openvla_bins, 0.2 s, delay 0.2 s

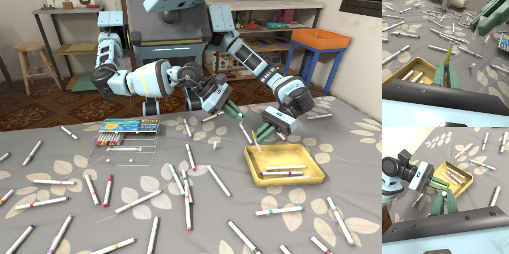R 159 -33 706, 76 63 13, -46 68 -58, 10. L 228 40 740, -76 64 -10, -49 -47 74, 10. Base. Camera 993, 0 -82 -57

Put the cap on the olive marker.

138 135 124 130 132 128 1 127 137 135 124 121 132 0 128 128 128
